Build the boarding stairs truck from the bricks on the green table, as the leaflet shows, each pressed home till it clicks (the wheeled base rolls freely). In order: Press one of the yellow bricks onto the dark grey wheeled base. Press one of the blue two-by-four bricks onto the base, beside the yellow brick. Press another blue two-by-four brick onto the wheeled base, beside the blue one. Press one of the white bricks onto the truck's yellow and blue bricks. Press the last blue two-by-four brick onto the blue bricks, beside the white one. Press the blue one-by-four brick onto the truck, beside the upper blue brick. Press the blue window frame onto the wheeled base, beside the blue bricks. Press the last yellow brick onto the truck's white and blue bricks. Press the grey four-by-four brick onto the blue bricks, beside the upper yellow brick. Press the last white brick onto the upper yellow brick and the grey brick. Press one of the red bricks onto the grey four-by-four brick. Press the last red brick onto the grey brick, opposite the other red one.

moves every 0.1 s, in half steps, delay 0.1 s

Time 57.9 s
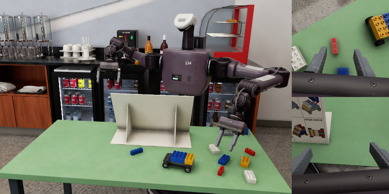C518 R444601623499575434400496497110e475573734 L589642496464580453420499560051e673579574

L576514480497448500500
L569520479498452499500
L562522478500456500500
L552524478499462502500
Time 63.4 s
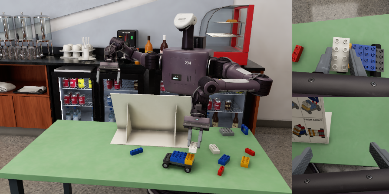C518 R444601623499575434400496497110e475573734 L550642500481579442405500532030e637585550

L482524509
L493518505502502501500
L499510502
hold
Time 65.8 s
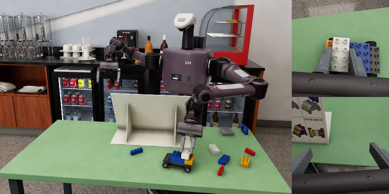C518 R444601624499575434400496497110e475573734 L546649499479578441406500534030e635588549

L503522503
L506528502
L506532502505500497500
L507534504
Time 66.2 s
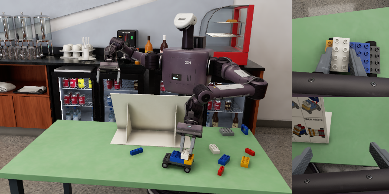C518 R444601624499575434400496497110e475573734 L545650500479578442406500534030e634589549

hold
hold
L507534504
L507536504
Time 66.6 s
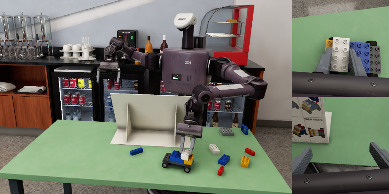C518 R444601624499575434400496497110e475573734 L545650500479579442406500534030e634589549

L507538504
L507540504
hold
L510542503
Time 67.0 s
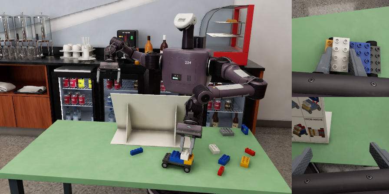C518 R444601624499575434400496497110e475573734 L545650500479578441406500534030e634589549

hold
L509540505508500496500
hold
hold
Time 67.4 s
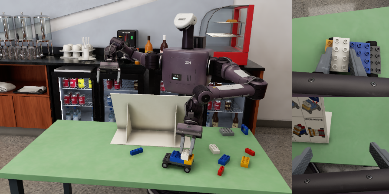C518 R444601624499575434400496497110e475573734 L545650500479578441406500534030e634589549

hold
L509520502505500497500
L507504501503500497516
L504500501
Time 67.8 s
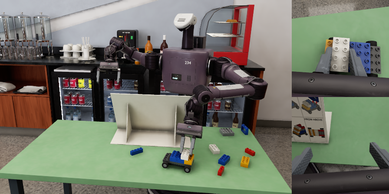C518 R444601623499575434400496497110e475573734 L545650499479578441406500534030e635589550

L504498501
hold
hold
L502500501500500500500
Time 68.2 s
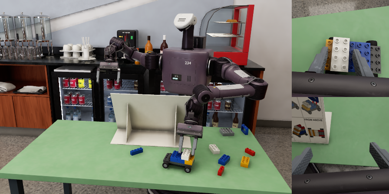C518 R444601623499575434400496497110e475573734 L546650499480579442406501534046e634588549

L502498501
L503484503
L503466503
L507448504499500502500
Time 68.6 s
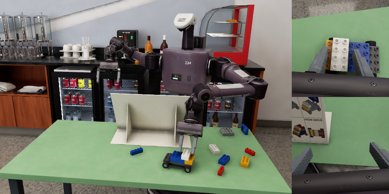C518 R444601623499575434400496497110e475573734 L546647500480579442406501534046e634587549

L515432504495500503500e513468500
L526416509492500504500e526466503
L538406513489500504500e538458508
L550406518488500505500e553440515
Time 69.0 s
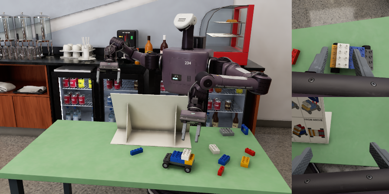C518 R444601623499575434400496497110e475573734 L551629501478575438406500534046e640579550

L562416522488500505500e565436528
L571454527489502504500e578462541
L571496527490502502500e578492546
L559524520492500504500e567516542
